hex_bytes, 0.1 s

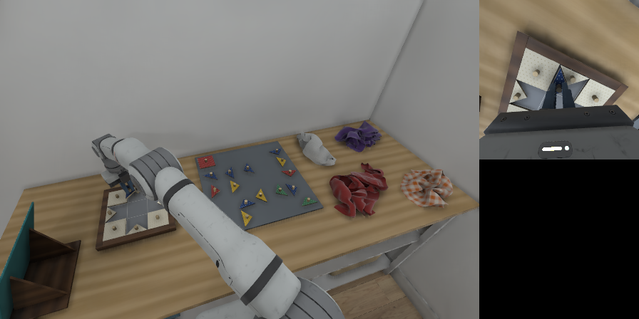R -447 718 591, 0 100 0, 67 0 75, 11. Base. Camera 1577, 0 68 73, 100 0 0

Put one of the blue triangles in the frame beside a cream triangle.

7FD7FA8177F68077F2FFF800800800
